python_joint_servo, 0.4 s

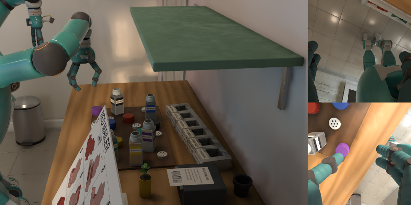R joints 112 89 -66 121 -67 98 53, 394 -260 164, -1 0 -100, -99 -13 1, 53, tips 0 -36 145, 12 34 146, -12 34 146. L joints 132 85 -72 130 -53 97 -13, 321 196 219, 0 0 -100, 0 -100 0, 126, tips 0 75 145, 12 -74 147, -12 -74 147. Torso joints 425. Base. Camera 46 -1458 617, 43 81 -40, 88 -47 0
right.servo_j([1.953, 1.550, -1.150, 2.115, -1.163, 1.713, 0.929])
right.gripper.move(0.053)
right.move_thumb(0.000, -0.036, 0.145)
right.move_index(0.012, 0.034, 0.146)
right.move_middle(-0.012, 0.034, 0.146)
left.servo_j([2.311, 1.484, -1.253, 2.261, -0.920, 1.697, -0.225])
left.gripper.move(0.126)
left.move_thumb(0.000, 0.075, 0.145)
left.move_index(0.012, -0.074, 0.147)
left.move_middle(-0.012, -0.074, 0.147)
torso.move(0.425)
base.move(0.000, 0.000, 0.000)

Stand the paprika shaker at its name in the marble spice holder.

right.servo_j([1.951, 1.554, -1.149, 2.116, -1.162, 1.712, 0.927])
right.move_index(0.012, 0.035, 0.147)
right.move_middle(-0.012, 0.035, 0.147)
left.servo_j([2.312, 1.481, -1.253, 2.261, -0.919, 1.697, -0.221])
base.move(-0.008, -0.022, 0.012)
